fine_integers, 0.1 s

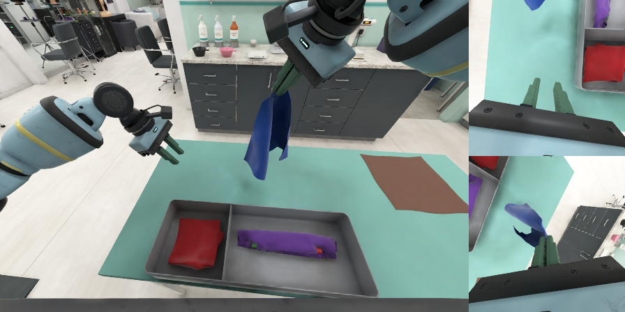R 518 -95 1200, 45 21 -87, 66 58 48, 2. L 533 176 983, 4 -43 -90, -96 22 -15, 28. Base. Head 0 46. Camera 179 0 1347, 70 0 -72, 0 -100 0
51813,-9542,119982,11848,24879,5659,223,53312,17561,98252,17368,-22607,5548,2794,0,0,0,-7,8007

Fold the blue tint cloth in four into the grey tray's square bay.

51810,-9545,119990,11833,24882,5659,302,53310,17560,98249,17369,-22606,5547,2794,-2,-3,0,-11,8007
